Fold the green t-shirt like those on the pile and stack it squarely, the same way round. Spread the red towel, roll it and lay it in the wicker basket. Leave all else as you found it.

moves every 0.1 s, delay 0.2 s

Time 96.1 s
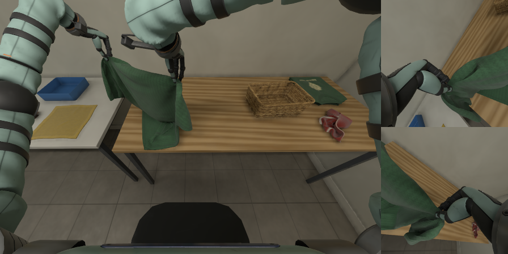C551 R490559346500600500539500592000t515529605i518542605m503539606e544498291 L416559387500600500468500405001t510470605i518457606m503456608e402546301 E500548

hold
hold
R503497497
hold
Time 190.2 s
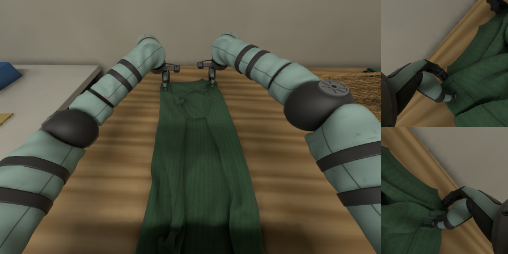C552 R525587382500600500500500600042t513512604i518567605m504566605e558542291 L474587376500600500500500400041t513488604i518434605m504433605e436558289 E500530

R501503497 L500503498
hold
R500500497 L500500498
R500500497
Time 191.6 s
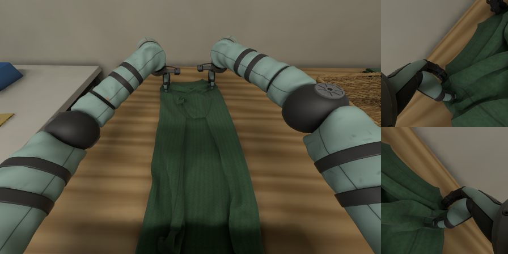C552 R525589382500600500500500600041t513513605i518567605m504567605e558544291 L474589376500600500500500400041t513487605i518434605m504433605e437559290 E500530

Lt500502499
Rt500497500m499500501 Lt501503499
hold
Ri500499500
hold
R501502497t500504500i500495500m500494500 L500501498t500496501i500505501m500504501
R501502496i500495500 L500502497
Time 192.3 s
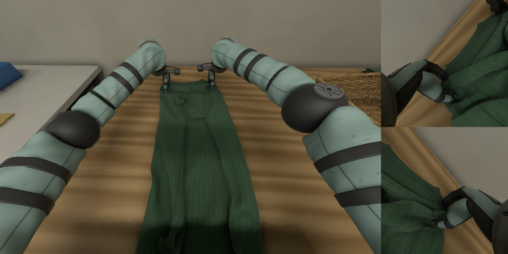C552 R525589382500600500500500600041t512513605i518567605m503567606e558544291 L474589376500600500500500400041t513488604i518434605m504433605e437559290 E500530

R501502495t500505500i500495500m501494500 L500502496t500496501i500505500m500505500
R501502496t500505500i500494500m501494500 L499502496t500496500i500507499m500506499
R501502496t500504500i500494500m500494500 L499503497t500496500i500507500m500506500
R501502496t500504500i500494500m500494500 L500503497t500496500i500505500m500505500
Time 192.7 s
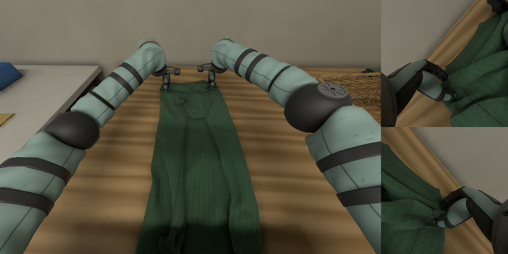C552 R525589381500600500500500600033t512516605i518562606m503561606e559544292 L474589376500600500500500400034t512484604i518438606m504437606e436560290 E500530

R501503496t500505500i500494500m500494500 L500503497i500505500m500505500
R500502496i500494500m500494500 L499503497t500496500i500506500m500505500
R500502496t500505500i500493500m500494500 L499503497t500496500i500506500m500505500
R501503496t500505500i500492499m500493499 L499503497t500496500i500506500m500505500
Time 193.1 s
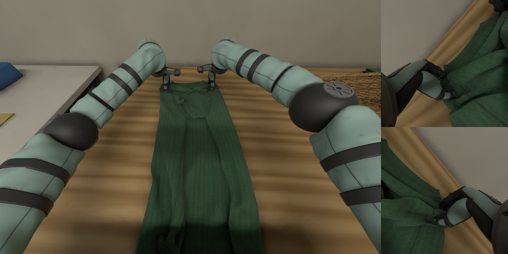C552 R525589380500600500500500600023t513520605i518556606m503555606e561543292 L474589375500600500500500400023t512480604i518445606m504444605e435561290 E500530

R501503496t500505500i500492499m500493499 L499502496t500496500i500507499m500506499
R500503496t500506500i500492499m500493499 L499502496t500496500i500507499m500506499
R500502496t500506500i500493500m500499500 L500503497t500496500i500507499m500505500
R501502496t500507499i500494499m500500499 L500503497t500496500m500504500
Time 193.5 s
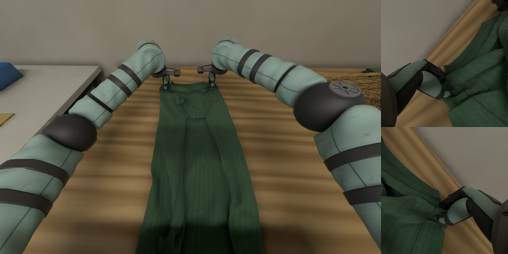C552 R525589379500600500500500600013t513524605i518549606m503550606e564543292 L474589373500600500500500400013t513476604i518451606m504450605e434561289 E500530

R501503496t500508499i500493498 L500502496t500496500i500506499m500505500
R501502496t500505499m500498499 L500502496t500495500i500506499m500505500
R501502496t501515495i498490496m501493497 L500503496t500495500i500506498m500506500
R501502496t503528487i497482491m501488495 L500503496t500499500i499502499m500506499
